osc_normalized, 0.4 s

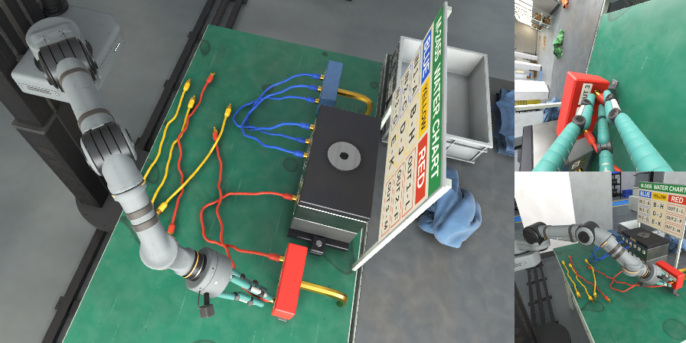R 743 -458 106, 80 -1 -60, -31 -86 -40, 21. Base. Camera 718 -646 1081, -6 48 -88, 97 23 6

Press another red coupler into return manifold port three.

[0.010, 0.016, -0.009, 0.000, 0.000, 0.000, 0.85, 0.000, 0.000, 0.000]
